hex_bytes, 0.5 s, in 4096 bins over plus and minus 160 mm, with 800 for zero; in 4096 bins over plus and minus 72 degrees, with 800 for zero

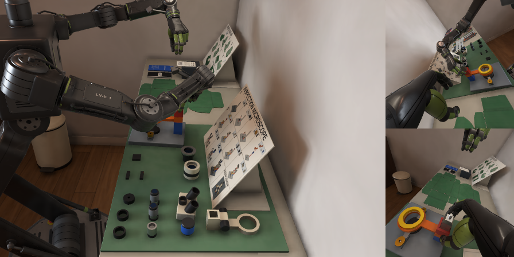R -12 616 1133, -34 94 1, 3 0 100, 51, tips 15 14 125, 24 80 126, 7 80 125, -10 40 66, -22 39 59. L -49 465 1367, 7 98 -17, -37 18 91, 51, tips 15 -14 124, 24 -80 125, 6 -80 125, -10 -41 66, -21 -39 59. Base. Camera 778, 3 54 84, 100 -6 0

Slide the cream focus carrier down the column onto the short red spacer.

81E6524697DC7AD8A82E28007488008018AF8018018B6800800800800800800800800800800800800800787800800800800800800800800800800800800800800800800800800
